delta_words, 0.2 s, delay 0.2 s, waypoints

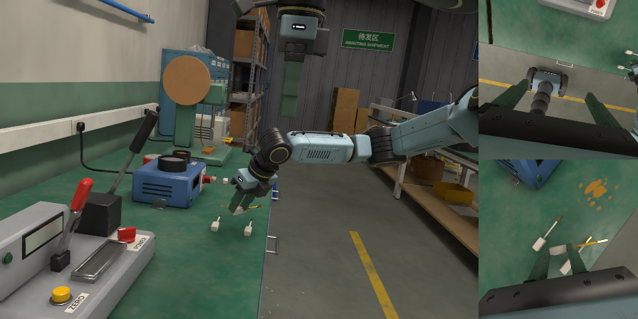R 35 341 998, -33 88 34, 73 1 68, 34. L 77 37 591, 0 100 0, 11 0 99, 110. Camera 408, 2 21 98, 99 -10 0

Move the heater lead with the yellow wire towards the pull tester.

R left 7 down 2 near 103 tipnear 1 cw 5 close 34 L right 0
